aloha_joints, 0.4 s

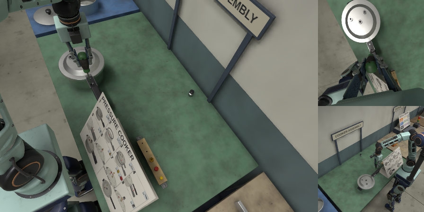R joints -27 10 24 107 -4 64 -31, 310 311 1164, 0 0 -100, 99 -13 0, 30. Torso joints 443. Base. Camera 246 -271 1767, 32 39 -86, 86 -49 10
[-0.463, 0.170, 0.415, 1.872, -0.073, 1.116, -0.537, 0.22, 0.443, 0.000, 0.000, 0.000]

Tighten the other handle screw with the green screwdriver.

[-0.520, 0.171, 0.348, 1.870, -0.061, 1.120, 0.116, 0.15, 0.443, 0.000, 0.000, 0.000]
